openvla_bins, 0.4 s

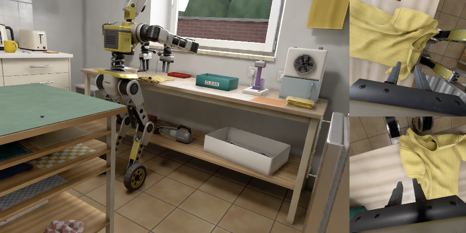R -76 -375 2148, -12 95 30, -83 -26 50, 27. L -238 -400 2178, 2 97 25, -52 22 -82, 35. Base. Camera 1121, 8 -96 -28

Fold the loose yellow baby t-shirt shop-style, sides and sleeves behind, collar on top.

126 148 132 132 84 112 62 133 144 128 124 130 130 82 128 128 128
